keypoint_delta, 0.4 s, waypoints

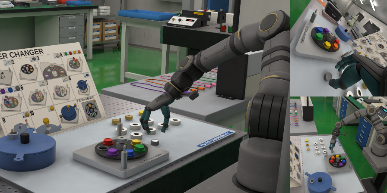R 52 475 1402, 1 100 0, -99 1 -15, 33, tips 13 16 105, 20 62 105, 5 62 105. Base. Camera 537, 1 26 97, 100 -4 0

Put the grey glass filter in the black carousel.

R500531499491501500507501503t500505500i500495500m500495500 B500501500
